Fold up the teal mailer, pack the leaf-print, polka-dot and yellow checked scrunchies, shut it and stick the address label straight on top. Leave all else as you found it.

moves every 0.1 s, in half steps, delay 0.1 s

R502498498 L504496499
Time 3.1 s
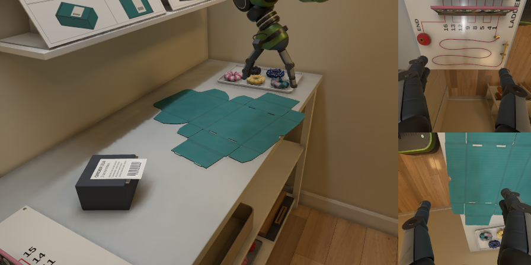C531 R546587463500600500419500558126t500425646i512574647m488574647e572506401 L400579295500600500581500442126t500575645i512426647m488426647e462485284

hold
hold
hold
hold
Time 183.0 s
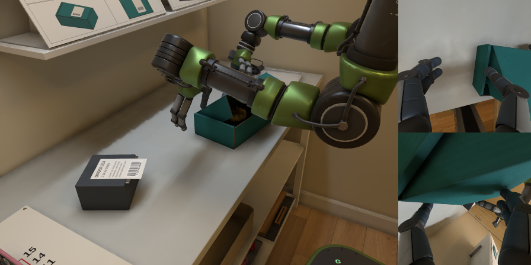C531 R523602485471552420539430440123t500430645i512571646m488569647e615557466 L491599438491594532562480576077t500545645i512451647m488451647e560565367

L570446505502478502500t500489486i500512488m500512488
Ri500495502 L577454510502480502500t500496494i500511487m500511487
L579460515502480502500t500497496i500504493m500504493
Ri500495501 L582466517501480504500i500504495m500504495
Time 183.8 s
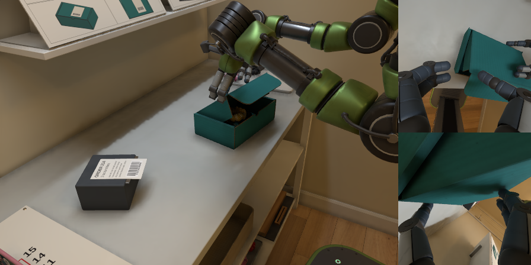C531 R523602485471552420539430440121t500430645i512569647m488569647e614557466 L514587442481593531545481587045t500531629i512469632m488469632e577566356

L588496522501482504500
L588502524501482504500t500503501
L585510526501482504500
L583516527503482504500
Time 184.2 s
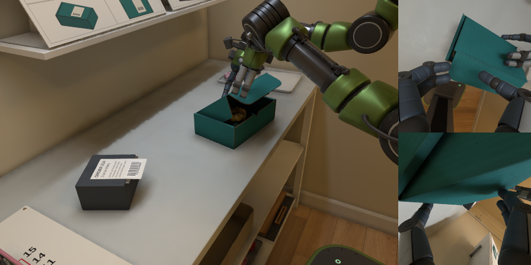C531 R523602485471552420539430440121t500430645i512568647m488569647e614557466 L527586445476593528537482591046t500532629i512469631m488469631e581565348

L581524529503482504500
L575532530504484503500
L569538529502486502500
L557538528502488502500
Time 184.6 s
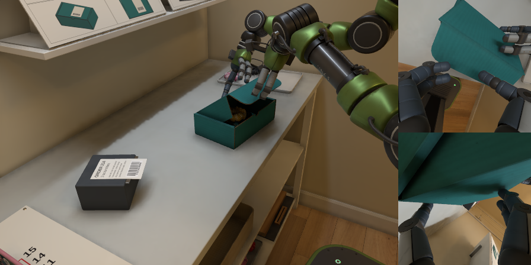C531 R523602485471552420539430440121t500430645i512568647m488569647e614557466 L538590450471592527528481594046t500532630i512469631m488469631e580564341

L545536524502490502500
Ri500497501 L530526516
hold
hold
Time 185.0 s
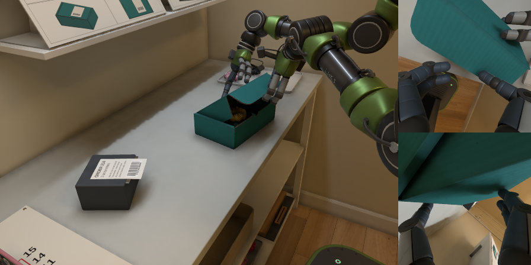C531 R523602485471552420539430440121t500430645i512568647m488569647e614557466 L545595453469591526524481595046t500532630i512469631m488469631e577564339

Ri500498500
hold
Ri500499500
hold
Lt500501500
R500500498i500500501
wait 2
Ri500500499
R501500496i500500499
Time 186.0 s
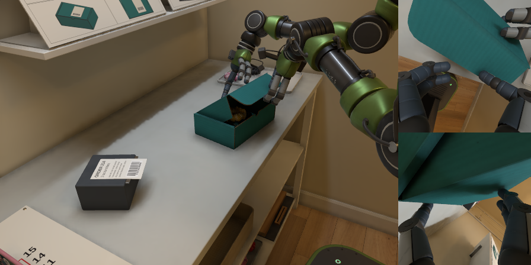C531 R523602485471552420539430440121t500430645i512568647m488569647e614557466 L545595454469591526524481595047t500533629i512469631m488469631e576564339

hold
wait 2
L500514498500502500500
Ri500500501 L496528497
L490540503503504504500t500499500
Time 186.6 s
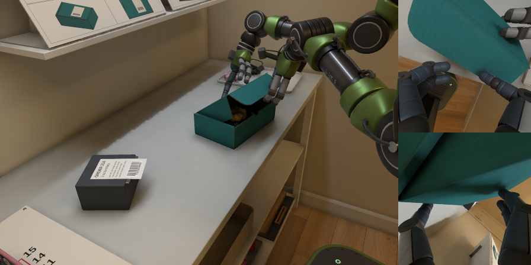C531 R523602485471552420539430440121t500430645i512568646m488569647e614557466 L545596454469591526524481595047t500533629i512469631m488469631e576564339

L480542511505502507500t500499500
L473536521507502509500
L468530526507500507500
L466522528505500507500
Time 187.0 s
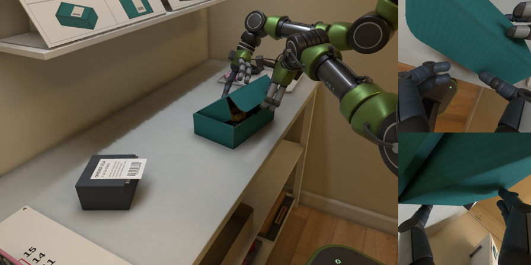C531 R523602484471552420539430440121t500430645i512569647m488569647e614557466 L543601455467590528526480595046t500532629i512469631m488469631e577564339

Ri500500499 L466516528
L475510521
L484504512t500502501
hold
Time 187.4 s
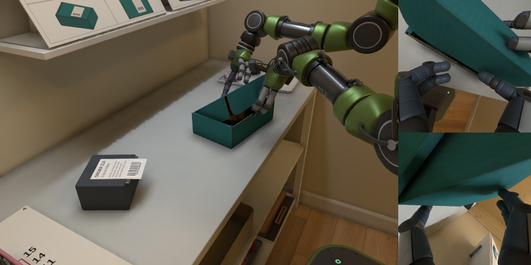C531 R522602485471552420539430440122t500429645i512569647m488569647e614557466 L538605459465589530526478594045t500531629i512469631m488469631e577564343

Rt500501501
Lt500503501
hold
R504500499502500502500t500502501 L500500500502500502500
R506504497507500507500i500501501 L500508500505500505500t500503501
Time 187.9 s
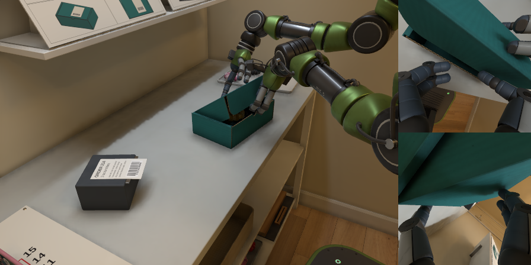C531 R522602485471552420539430440123t500429645i512568646m488569647e614557466 L537605460465589530527478594045t500531629i512469631m488469631e577565343

R509506493512500514500 L502518498511500512500
R509508491516498518500t500502500 L504526497514498514500t500503501
R512510489519498521500 L504528497516498518500t500503501
R512510489519498523500t500501500m500499500 L504530497516498518500
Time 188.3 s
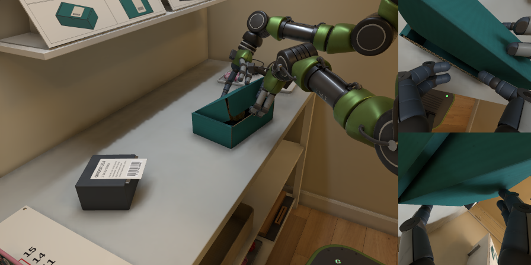C531 R523603485468554422542435437122t500430646i512569647m488569647e617559464 L537607460461586534528476593046t500531629i512469631m488469631e577564341

R512512489521500525500t500504502i500497501m500496501 L504528497516500518500t500503501
R512514489523500527500t500507503i500494502m500493502 L507518491t500503501
R512518489526500530500t500506502i500495501m500495501 L513504482
R512520489530500532500 L515490464
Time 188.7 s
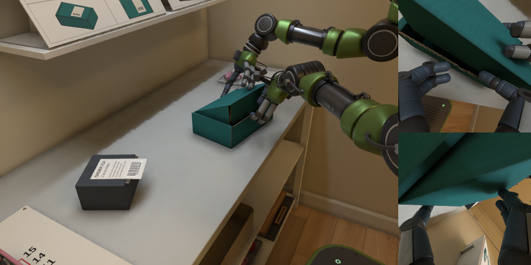C531 R524604484462558428549447431118t500432647i512569647m488566647e623562459 L538612459454579540529471591047t500532630i512469631m488469631e577563337

R512520489532500535500t500506501i500494501m500497500 L515480446
R510522489532500535500t500505501m500499500 L500472427
R509520491530500534500t500502500i500496501 L483466413t500499500
R507520493528500532500m500502499 L460460404t500498499
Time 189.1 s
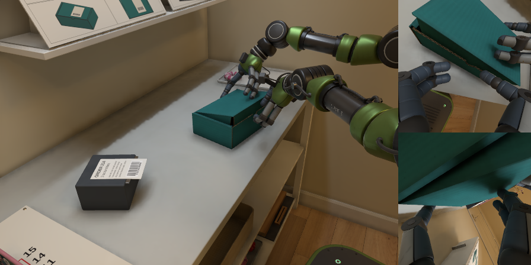C531 R525607483452561437557467425111t500436647i512567647m488562648e631564453 L539610453453578541530471591049t500535630i512469631m488469631e578561330

R507518495526500530500t500499499i500499500 L447458402
Rt500498499m500502499 L437456401
R504508499510502513500m500502500 L438456409t500499500
Rt500497500i500501500m500504500 L452464433502500502500
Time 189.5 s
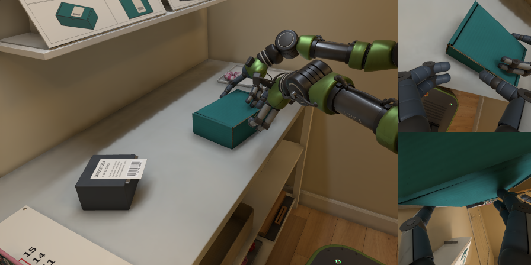C531 R525610482443561445561486422113t500435647i512567647m488563647e638566448 L532604438453579541530471591047t500533630i512469631m488469631e590556322

Rt500495499i500502500m500505500
R502506498t500496499m500504499
hold
hold
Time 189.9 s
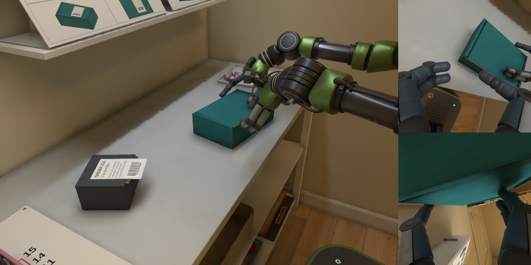C531 R525610482441560446560488421120t500431646i512568647m488568647e638566448 L526600430453578541530470591046t500532630i512469631m488469631e601554324

hold
Ri500501499
L502498498t500506505i500495505m500495505
Lt500519514i500482514m500482514
Lt500534516i500467516m500467516
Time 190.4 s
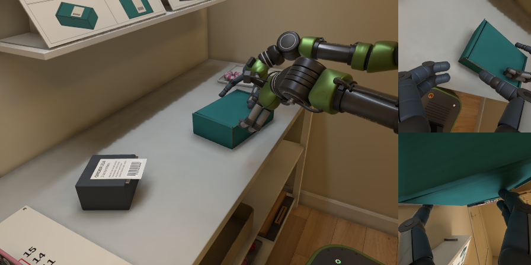C531 R525610482441560446560488421122t500430645i512569646m488569646e638566448 L526600430452578541530470591052t500535632i512466633m488466633e601554324

Lt500534511i500464510m500464510
Lt500522504i500475503m500475503
Ri500501500 Lt500512500i500487500m500487500
Ri500501501 Lt500506499i500496500
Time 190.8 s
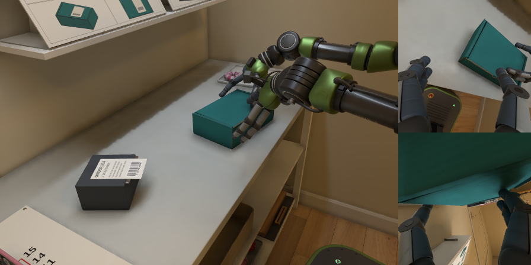C531 R525610482441560446560488421122t500430645i512569646m488569646e638566448 L526599430452578541530470591125t500571646i512428646m488429646e601554324

hold
R504504497504498501500 L498500498t500496500i500505500m500505500
R502496498 L489498490491502507500t500488500i500512500m500513500
R498486500 L478498483482504516500t500488500i500512500
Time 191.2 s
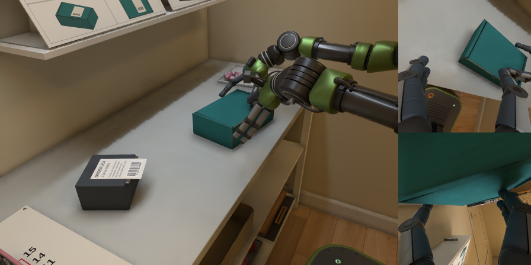C531 R525610482441560446560488421122t500430645i512569647m488569646e638566448 L526600429452578541530470591126t500573646i512429647m488429647e601554324

R496476501 L467496475473508523500t500489499i500511499m500510499
R493468505500502502500t500504500i500498499m500495500 L463496473468508526500t500489500i500511500m500511500
R495466507490510497500t500512500i500489499m500487500 L460496470468508526500t500489500i500511500m500511500
R497466510479520493500t500512500i500489500 L460496470466508526500t500488500i500512500m500512500
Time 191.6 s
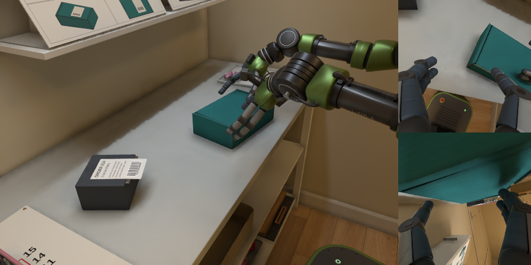C531 R525607483441560447560489421118t500432646i512568647m488566646e638566448 L521599426445577533536486592097t500558646i512444647m488443647e601555326

R496468512469530488500t500511500i500489500m500488500 L460498468466508526500t500489500i500512500m500511500
R498470512463534487500t500511500i500488500m500488500 L462498469466508526500t500489500i500512500m500512500
R498470512463536487500t500512500i500488500m500487500 L462500471466508528500t500488500i500512500m500512500
R498474512463536487500t500511498i500488500m500488496 L462500471466508528500t500488500i500512500m500512500
